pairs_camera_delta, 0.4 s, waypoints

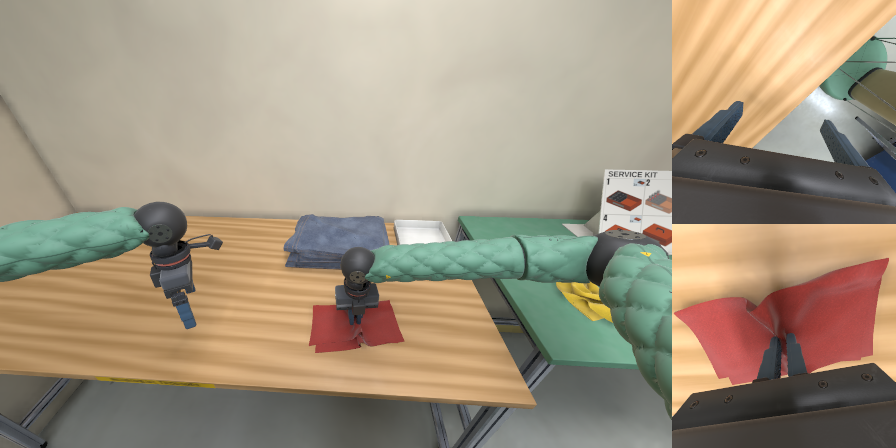R 54 273 731, 0 84 55, 100 -4 7, 10. L -337 185 588, 0 88 47, 45 42 -79, 108. Base. Head 3 33. Camera 1456, 0 -84 -55

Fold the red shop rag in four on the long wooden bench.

R: position x=+1 y=-26 z=-16 grip=-4 | L: position x=+0 y=+0 z=+0 | base forward=+0 left=+0 turn_left=+0.0
